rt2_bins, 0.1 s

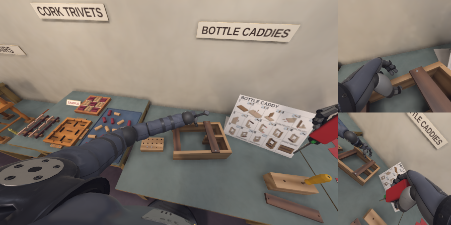R 471 -359 443, 0 0 -100, 88 48 0, 32, tips -5 22 121, 23 65 124, 6 73 125, -12 76 122, -27 68 109. L 649 14 109, 15 -40 -90, -94 -35 0, 40, tips 15 -19 125, 24 -74 125, 6 -74 125, -10 -40 66, -22 -39 60. Base. Head 20 47. Camera 126 27 733, 64 23 -73, 34 -94 0

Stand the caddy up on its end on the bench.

0 128 128 128 128 128 128 212 128 128 128 128 128 128 128 128 128 128 128 128 128 128 128 129 125 122 128 128 128 148 128 128 128 128 128 128 128 128 128 128 128 128 128 128 128 128 128 128 128 128
